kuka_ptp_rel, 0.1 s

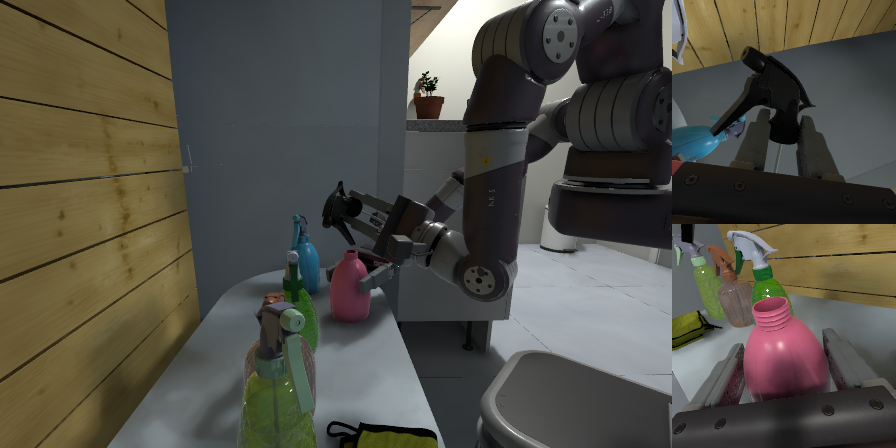R joints -42 85 32 21 -63 -55 -143, 426 360 539, 0 99 -17, 100 0 0, 80. L joints 65 23 86 74 -60 -108 -112, 366 415 698, 95 11 29, -23 -35 91, 31. Torso joints 422. Camera 15 823 786, 68 -71 -21, -72 -69 0

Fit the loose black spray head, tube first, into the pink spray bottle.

R: PTP_REL {A1 0.01, A2 -0.08, A3 0.07, A4 0.03, A5 0.02, A6 -0.02, A7 -0.03}
R: GRIP(74.1)
L: PTP_REL {A1 -1.30, A2 -0.06, A3 -0.77, A4 -0.75, A5 -2.07, A6 0.05, A7 -6.09}
L: GRIP(25.0)
